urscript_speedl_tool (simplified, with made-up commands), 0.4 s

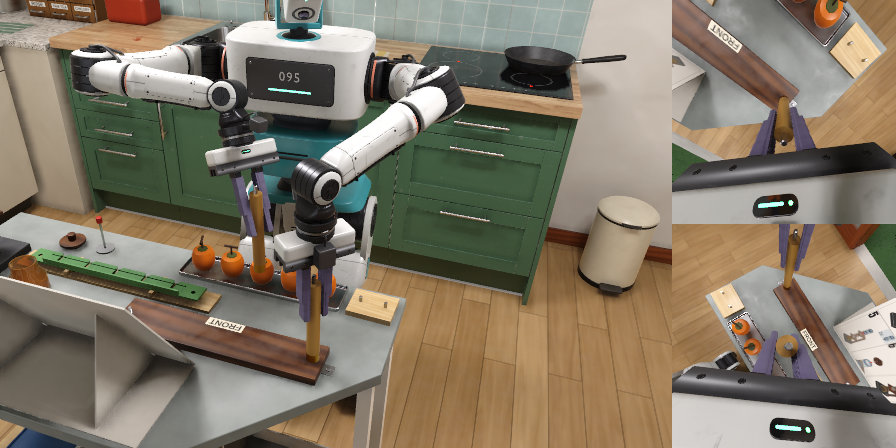R -130 598 930, 23 90 -36, -84 0 -54, 24. L -17 663 766, 0 100 0, 87 0 49, 24. Base. Camera 806, 2 53 85, 100 -3 0

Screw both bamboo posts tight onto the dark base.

right: speedl(in_tool([-0.091, 0.231, 0.027, -0.13, -0.01, 0.25]), a=5)
right: rq_move(226)
left: speedl(in_tool([0.000, 0.000, 0.000, -0.01, 0.00, 1.98]), a=5)
left: rq_move(226)
set_base([0.000, 0.000, 0.000])
